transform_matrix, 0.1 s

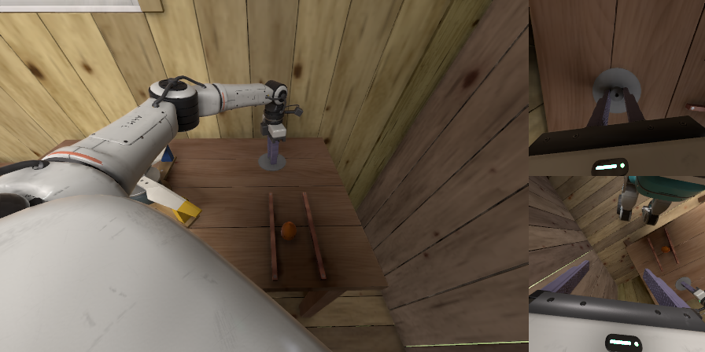R 404 -175 408, 0 0 -100, 0 100 0, 128. L 603 364 18, 0 0 -100, -59 -80 0, 30. Base. Head 37 45. Camera 135 49 479, 56 43 -71, 60 -80 0
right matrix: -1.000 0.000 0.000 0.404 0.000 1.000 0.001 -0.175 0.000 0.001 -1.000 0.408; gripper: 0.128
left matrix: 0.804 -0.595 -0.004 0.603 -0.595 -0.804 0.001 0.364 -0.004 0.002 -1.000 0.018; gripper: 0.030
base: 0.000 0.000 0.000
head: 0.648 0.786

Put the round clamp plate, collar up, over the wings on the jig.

left matrix: 0.804 -0.594 -0.005 0.603 -0.594 -0.804 0.001 0.364 -0.004 0.002 -1.000 0.020; gripper: 0.001
